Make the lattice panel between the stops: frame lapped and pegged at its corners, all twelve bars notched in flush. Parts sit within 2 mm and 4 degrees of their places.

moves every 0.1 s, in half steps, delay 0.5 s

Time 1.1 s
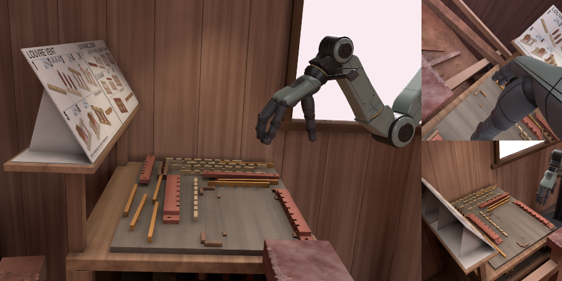C515 R557566515500600500405500468115t519487648i527625649m505626650r484626645e643566555

hold
B504500497
B513500491
B524500481
B535499472
R490506501 B545499466
B551498463
B554498460
B553498460
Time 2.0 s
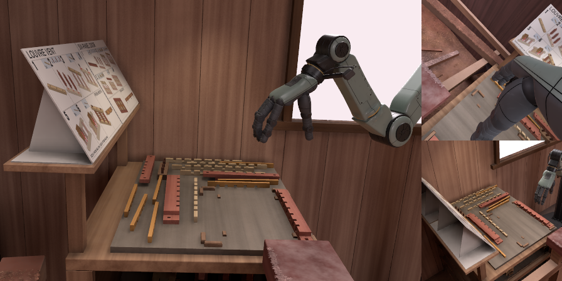C515 R551566518499600500404499470115t519487648i527625649m505626650r484626645e637566556

B550498463
R503498501 B544499467
B535499475
B524499482
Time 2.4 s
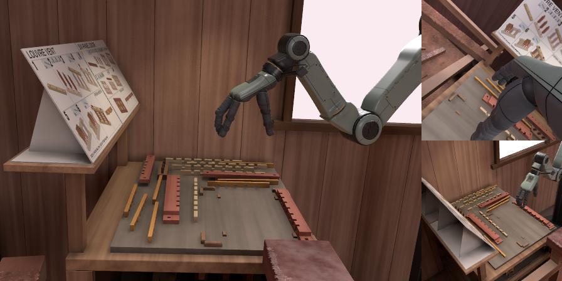C515 R525566530500600500402500480115t519487648i527625649m505626650r484626645e619566559

R508496497 B512500491
hold
hold
hold
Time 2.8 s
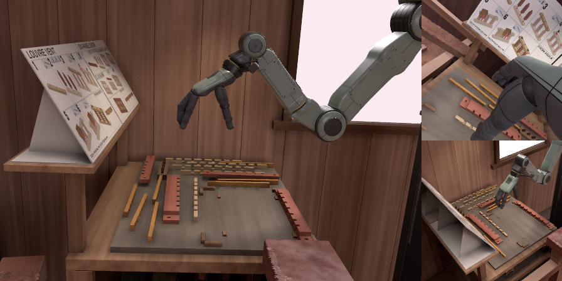C515 R497567547500600500400500492115t519487648i527625649m505626650r484626645e591566566

hold
hold
hold
hold
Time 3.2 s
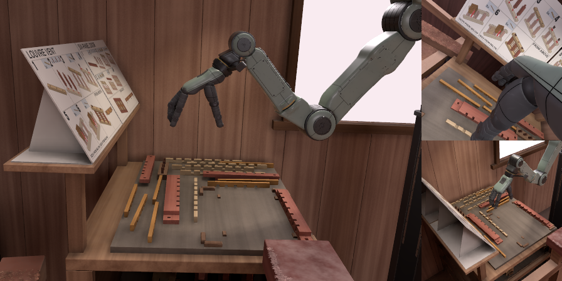C515 R495566550500600500400500493115t519487648i527625649m505626650r484626645e587566567

hold
hold
Ri501500500m501500500r500488501
Ri502500500m502500500r500451492
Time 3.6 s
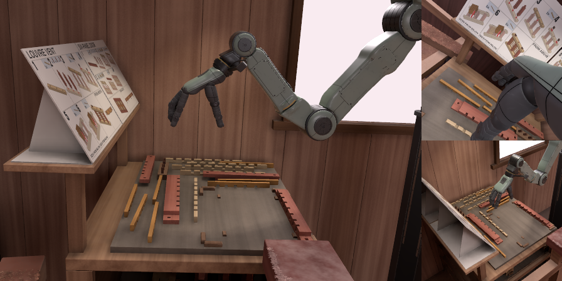C515 R494567550500600500400500493115t519487648i527625649m505626650r484626645e588566567

Ri503500500m502500500r501430465
Rm502500500r503441438
Rr502473445
hold
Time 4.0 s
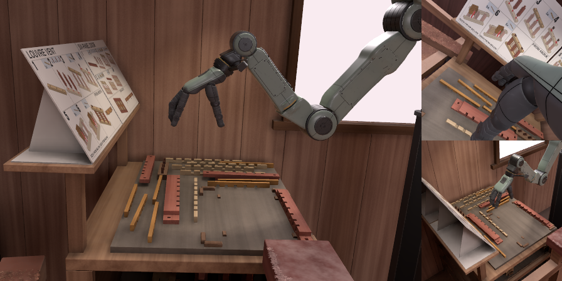C515 R495566550500600500400500493115t519487648i527625649m505626650r484623646e588566567

Rr501500491
hold
R500494500
R500480500e500482500
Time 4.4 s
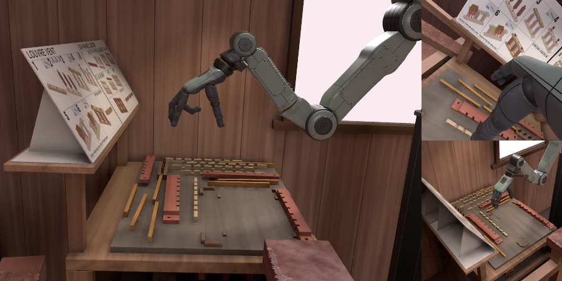C515 R495566550500600500400500493115t519487647i530625649m508626650r485549597e588566567

R500466500e500464500
R500460500e502458499
R502466499e503462501
R502478499e503476501
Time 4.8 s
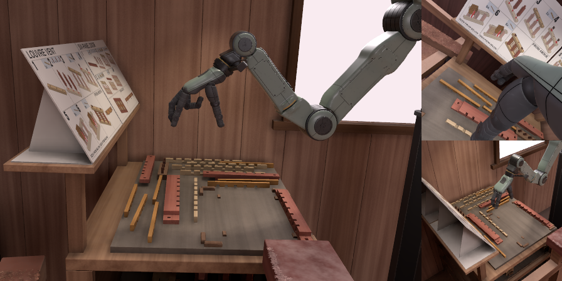C515 R495566550500600500400500493115t519487647i530625649m508626650r487548580e588566567

R500492500
hold
hold
hold
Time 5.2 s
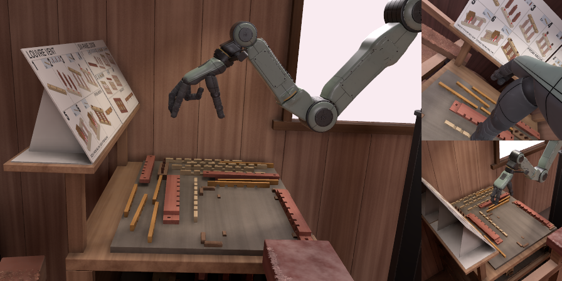C515 R495558550500600500400500493115t519487647i530625649m508626650r487548580e587560567

hold
R494526513t500503501i500494501m500497500
R487556528t500506501i500491501m500493500
R480576539t500509501i500489500m500490500
